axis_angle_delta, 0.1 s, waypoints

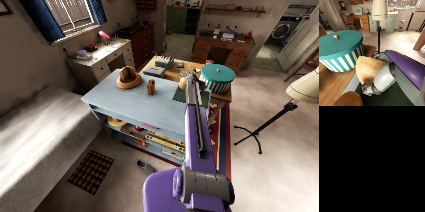R 783 -383 92, 61 -23 -76, -47 -88 -10, 63, tips 15 8 123, 21 86 123, 4 86 123, -13 87 120, -28 88 105. Base. Head -12 49. Camera 33 154 754, 65 -13 -75, -20 -98 0

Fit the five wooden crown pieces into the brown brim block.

position: 0.0 0.0 0.0; gripper: 6.3; thumb: 0.0 0.0 0.0; index: 0.0 0.0 0.0; middle: 0.0 0.0 0.0; ring: 0.0 0.0 0.0; little: 0.0 0.0 0.0
base: 0.0 -0.1 0.0
head: 0.0 -0.2
